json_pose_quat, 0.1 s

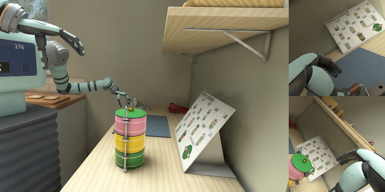R 381 -26 1268, 27 32 -91, 58 70 42, 81, tips 13 -10 103, 20 89 104, 5 90 105. L 214 578 987, 34 -24 -91, -91 -33 -26, 34, tips 12 -16 104, 20 -63 106, 6 -63 105. Base. Camera 768 -348 1259, -39 90 -19, 91 41 4
{"right": {"position": [0.381, -0.026, 1.268], "rotation": [0.074, 0.332, 0.918, 0.203], "gripper": 0.081, "thumb": [0.013, -0.010, 0.103], "index": [0.020, 0.089, 0.104], "middle": [0.005, 0.090, 0.105]}, "left": {"position": [0.214, 0.578, 0.987], "rotation": [0.005, -0.787, 0.579, -0.215], "gripper": 0.034, "thumb": [0.012, -0.016, 0.104], "index": [0.020, -0.063, 0.106], "middle": [0.006, -0.063, 0.105]}, "base": [0.000, 0.000, 0.000]}

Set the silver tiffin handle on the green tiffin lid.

{"left": {"position": [0.219, 0.575, 0.962], "rotation": [0.005, -0.787, 0.578, -0.214], "thumb": [0.013, -0.017, 0.104]}}
